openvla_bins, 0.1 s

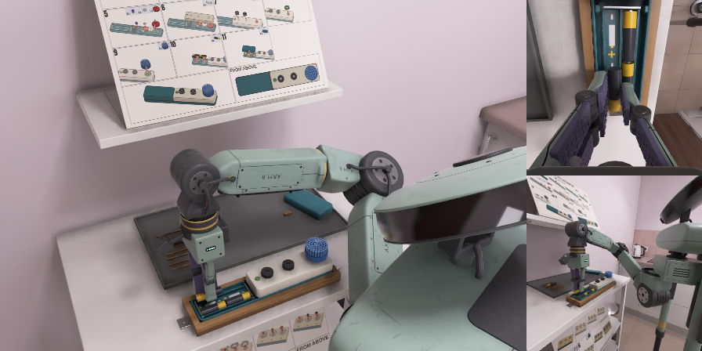R -105 213 928, 4 88 48, 46 41 -79, 13. Base. Camera 1611, 1 -83 -55

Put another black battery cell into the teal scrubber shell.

128 129 128 127 127 128 19 128 128 128
